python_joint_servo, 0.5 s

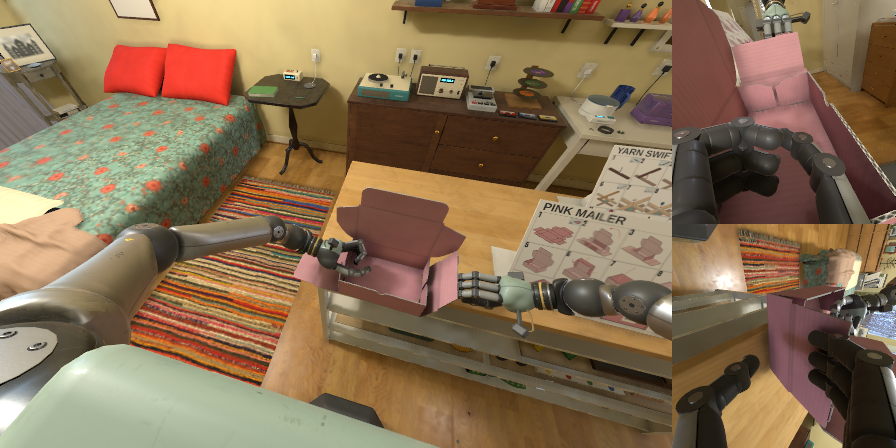R joints 74 68 -107 97 -25 34 34, 490 -228 918, 10 80 -59, -6 60 80, 50, tips 0 -35 145, 23 33 147, 0 33 146, -23 33 146. L joints 51 40 -85 74 -26 48 107, 516 34 892, -7 -97 -23, -95 13 -27, 0, tips 0 0 145, 23 -11 108, 0 -12 108, -23 -11 108. Torso joints 807. Base. Head 15 49. Camera 126 19 1532, 63 17 -76, 26 -97 0
right.servo_j([1.284, 1.193, -1.867, 1.700, -0.444, 0.586, 0.600])
right.gripper.move(0.050)
right.move_thumb(0.000, -0.035, 0.145)
right.move_index(0.023, 0.033, 0.147)
right.move_middle(0.000, 0.033, 0.146)
right.move_ring(-0.023, 0.033, 0.146)
left.servo_j([0.888, 0.692, -1.484, 1.287, -0.447, 0.844, 1.868])
left.gripper.move(0.000)
left.move_thumb(0.000, 0.000, 0.145)
left.move_index(0.023, -0.011, 0.108)
left.move_middle(0.000, -0.012, 0.108)
left.move_ring(-0.023, -0.011, 0.108)
torso.move(0.807)
base.move(0.000, 0.000, 0.000)
head.move(0.261, 0.859)

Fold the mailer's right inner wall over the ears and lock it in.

right.servo_j([1.361, 1.068, -1.890, 1.736, -0.515, 0.482, 0.784])
right.gripper.move(0.061)
right.move_thumb(0.000, -0.040, 0.145)
right.move_index(0.023, 0.037, 0.147)
right.move_middle(0.000, 0.039, 0.147)
right.move_ring(-0.023, 0.038, 0.146)
left.servo_j([0.875, 0.686, -1.481, 1.273, -0.439, 0.865, 1.865])
left.move_thumb(0.000, 0.001, 0.145)
left.move_middle(0.000, -0.011, 0.108)
torso.move(0.805)
